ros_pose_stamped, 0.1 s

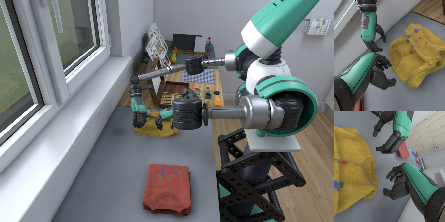R 582 -87 70, 20 16 -97, -63 78 0, 31, tips 15 24 124, 21 69 125, 4 70 125, -13 70 122, -27 73 109. L 430 -82 73, -1 0 -100, -100 -1 1, 39, tips 15 -20 125, 21 -74 125, 4 -75 125, -13 -75 122, -28 -77 109. Base. Camera 356 834 783, 7 -83 -56, -99 -11 4
right_pose: {position: {x: 0.5817, y: -0.0870, z: 0.0698}, orientation: {x: -0.333, y: 0.934, z: 0.042, w: 0.123}}
right_gripper: {position: 0.0308}
right_thumb: {thumb_x: 0.0154, thumb_y: 0.0238, thumb_z: 0.1243}
right_index: {index_x: 0.0209, index_y: 0.0695, index_z: 0.1254}
right_middle: {middle_x: 0.0041, middle_y: 0.0697, middle_z: 0.1255}
right_ring: {ring_x: -0.0126, ring_y: 0.0698, ring_z: 0.1217}
right_little: {little_x: -0.0273, little_y: 0.0726, little_z: 0.1095}
left_pose: {position: {x: 0.4297, y: -0.0815, z: 0.0730}, orientation: {x: 0.711, y: -0.703, z: -0.004, w: 0.002}}
left_gripper: {position: 0.0393}
left_thumb: {thumb_x: 0.0153, thumb_y: -0.0202, thumb_z: 0.1246}
left_index: {index_x: 0.0209, index_y: -0.0744, index_z: 0.1254}
left_middle: {middle_x: 0.0042, middle_y: -0.0746, middle_z: 0.1254}
left_ring: {ring_x: -0.0126, ring_y: -0.0753, ring_z: 0.1220}
left_little: {little_x: -0.0276, little_y: -0.0771, little_z: 0.1092}
base: {forward: 0.0000, left: 0.0000, turn_left: 0.000}

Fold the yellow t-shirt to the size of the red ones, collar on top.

right_pose: {position: {x: 0.5816, y: -0.0899, z: 0.0534}, orientation: {x: -0.352, y: 0.925, z: 0.047, w: 0.131}}
right_gripper: {position: 0.0244}
right_thumb: {thumb_x: 0.0154, thumb_y: 0.0248, thumb_z: 0.1243}
right_index: {index_x: 0.0209, index_y: 0.0685, index_z: 0.1254}
right_middle: {middle_x: 0.0041, middle_y: 0.0687, middle_z: 0.1255}
right_ring: {ring_x: -0.0127, ring_y: 0.0699, ring_z: 0.1217}
right_little: {little_x: -0.0273, little_y: 0.0713, little_z: 0.1095}
left_pose: {position: {x: 0.4307, y: -0.0866, z: 0.0566}, orientation: {x: 0.739, y: -0.674, z: -0.004, w: 0.002}}
left_gripper: {position: 0.0397}
left_thumb: {thumb_x: 0.0153, thumb_y: -0.0197, thumb_z: 0.1246}
left_index: {index_x: 0.0209, index_y: -0.0743, index_z: 0.1254}
left_middle: {middle_x: 0.0041, middle_y: -0.0745, middle_z: 0.1254}
left_ring: {ring_x: -0.0126, ring_y: -0.0750, ring_z: 0.1220}
left_little: {little_x: -0.0276, little_y: -0.0769, little_z: 0.1092}
base: {forward: -0.0002, left: 0.0000, turn_left: 0.000}
